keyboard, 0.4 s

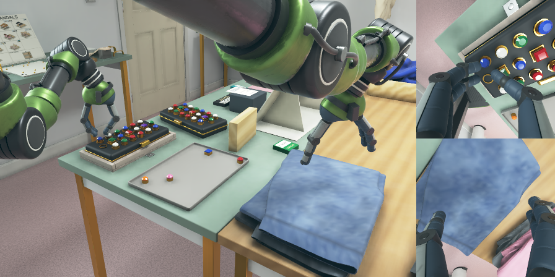R 280 343 671, 12 98 15, 97 -15 20, 126, tips 0 -75 146, 12 74 147, -12 74 147. L -328 415 955, -10 100 -2, 96 10 26, 15, tips 0 17 145, 12 -15 146, -12 -15 146. Camera 503, 0 42 91, 100 1 0

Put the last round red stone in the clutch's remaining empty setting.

R> d1 s1 L> d98 f1 s12 i1 l1 x3 thumb 0 6 3 index 0 -5 2 middle 0 -5 2
